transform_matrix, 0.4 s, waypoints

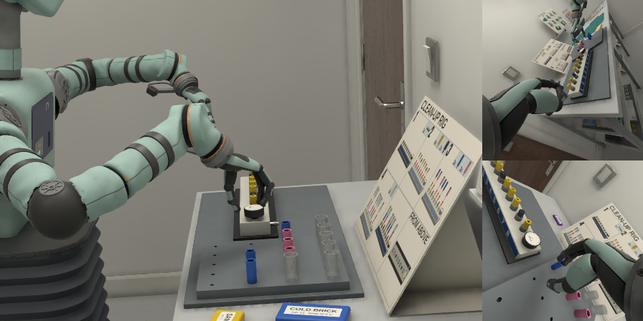R 531 -225 110, 7 3 -100, 90 43 7, 37, tips 13 14 104, 20 64 105, 5 64 105. L 428 287 145, 17 -20 -97, -62 74 -26, 0, tips 28 -65 80, 24 -92 102, 5 -34 53. Base. Camera 549 -1659 576, -2 97 -26, 100 0 -7
right matrix: -0.426 0.902 0.066 0.531 0.905 0.425 0.030 -0.225 -0.001 0.072 -0.997 0.110; gripper: 0.037; thumb: 0.013 0.014 0.104; index: 0.020 0.064 0.105; middle: 0.005 0.064 0.105
left matrix: -0.767 -0.620 0.165 0.428 -0.642 0.740 -0.200 0.287 0.002 -0.259 -0.966 0.145; gripper: 0.000; thumb: 0.028 -0.065 0.080; index: 0.024 -0.092 0.102; middle: 0.005 -0.034 0.053
base: 0.000 0.000 0.000

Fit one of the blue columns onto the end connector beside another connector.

right matrix: -0.315 0.947 0.064 0.529 0.949 0.314 0.021 -0.355 -0.001 0.067 -0.998 0.099; gripper: 0.038
left matrix: -0.766 -0.621 0.165 0.428 -0.642 0.740 -0.198 0.287 0.001 -0.258 -0.966 0.145; thumb: 0.028 -0.066 0.079
